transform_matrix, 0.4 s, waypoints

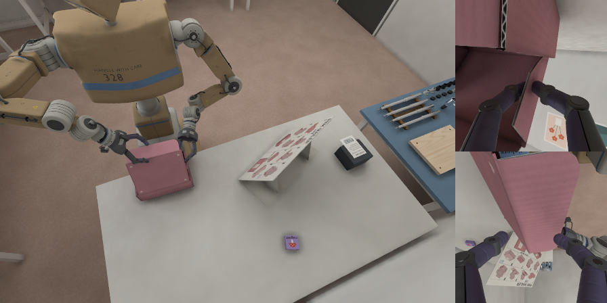R 392 -8 233, 5 56 -82, -99 11 2, 60, tips 0 -39 146, 0 38 147. L 407 128 118, 91 -36 -21, 34 93 -13, 0, tips 0 8 145, 0 -7 147. Base. Camera 892 170 1023, -46 15 -88, 28 96 2
right matrix: -0.101 -0.994 0.051 0.392 -0.818 0.112 0.564 -0.008 -0.566 0.016 -0.824 0.233; gripper: 0.060; thumb: 0.000 -0.039 0.146; index: 0.000 0.038 0.147
left matrix: -0.242 0.335 0.911 0.407 -0.049 0.933 -0.356 0.128 -0.969 -0.131 -0.210 0.118; gripper: 0.000; thumb: 0.000 0.008 0.145; index: 0.000 -0.007 0.147
base: 0.000 0.000 0.000

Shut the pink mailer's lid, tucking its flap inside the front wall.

right matrix: 0.004 -0.998 -0.065 0.399 -0.879 -0.034 0.476 0.046 -0.477 0.055 -0.877 0.225
left matrix: -0.250 0.336 0.908 0.407 -0.050 0.932 -0.358 0.127 -0.967 -0.135 -0.216 0.117; thumb: 0.000 -0.001 0.142; index: 0.000 0.011 0.137
